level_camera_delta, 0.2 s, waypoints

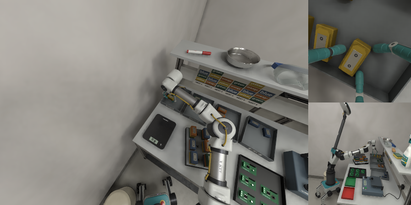R 144 716 543, 7 98 19, -64 19 -75, 54, tips 0 -34 199, 29 16 199, -29 16 199. Base. Camera 736, 0 82 57, 100 0 0

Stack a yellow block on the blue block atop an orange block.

R500501500500500500489t500507500i495498500m504498500 B500500500
